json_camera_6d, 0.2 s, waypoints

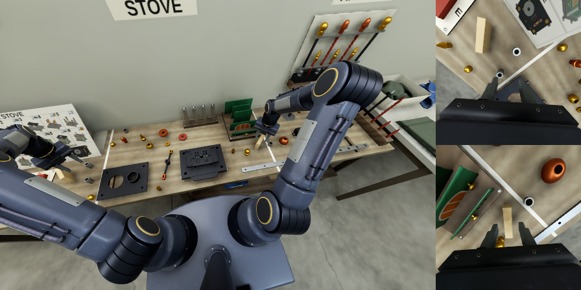R 246 -44 813, 0 53 85, 86 43 -27, 44. L -670 93 673, 1 53 85, 56 -70 44, 44. Base. Camera 756, 0 -53 -85
{"right": {"position": [0.246, -0.044, 0.813], "rotation": [0.508, -0.727, 0.461, 0.861, 0.432, -0.268], "gripper": 0.044}, "left": {"position": [-0.670, 0.093, 0.673], "rotation": [-0.828, -0.472, 0.302, 0.560, -0.704, 0.437], "gripper": 0.044}, "base": [0.000, 0.000, 0.000]}

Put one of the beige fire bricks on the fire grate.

{"right": {"position": [0.246, -0.044, 0.813], "rotation": [0.508, -0.727, 0.462, 0.861, 0.432, -0.269], "gripper": 0.044}, "left": {"position": [-0.730, 0.101, 0.673], "rotation": [-0.785, -0.523, 0.332, 0.620, -0.666, 0.415], "gripper": 0.044}, "base": [0.000, 0.000, 0.000]}
